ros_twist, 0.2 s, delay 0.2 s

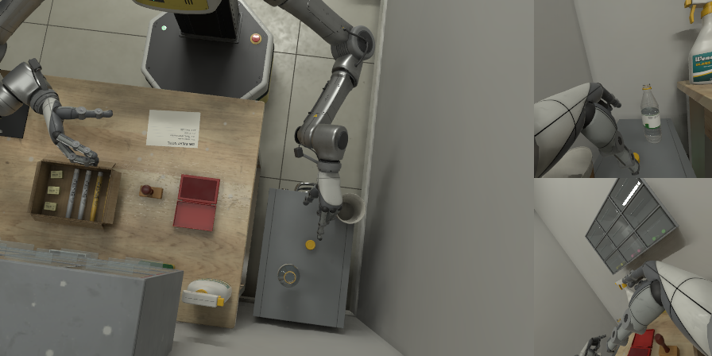R 564 -52 443, 4 99 -14, 95 0 31, 104, tips 9 -10 133, 25 112 135, 7 113 135, -11 113 131. L 674 475 167, 60 -25 -76, -77 -43 -46, 73, tips 9 10 133, 17 -111 135, 6 -47 81, -11 -44 71. Camera 777 378 1495, -15 -3 -99, -13 99 -1

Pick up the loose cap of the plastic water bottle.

right_twist: {linear: {x: 0.000, y: 0.000, z: 0.000}, angular: {x: 0.00, y: 0.00, z: 0.00}}
right_gripper: {position: 0.104}
right_thumb: {thumb_x: 0.000, thumb_y: 0.000, thumb_z: 0.000}
right_index: {index_x: 0.000, index_y: 0.000, index_z: 0.000}
right_middle: {middle_x: 0.000, middle_y: 0.000, middle_z: 0.000}
right_ring: {ring_x: 0.000, ring_y: 0.000, ring_z: 0.000}
left_twist: {linear: {x: 0.026, y: 0.009, z: -0.037}, angular: {x: -0.03, y: 0.20, z: 0.18}}
left_gripper: {position: 0.062}
left_thumb: {thumb_x: 0.003, thumb_y: -0.034, thumb_z: 0.000}
left_index: {index_x: -0.005, index_y: 0.038, index_z: 0.000}
left_middle: {middle_x: 0.000, middle_y: 0.000, middle_z: 0.000}
left_ring: {ring_x: 0.000, ring_y: 0.000, ring_z: 0.000}
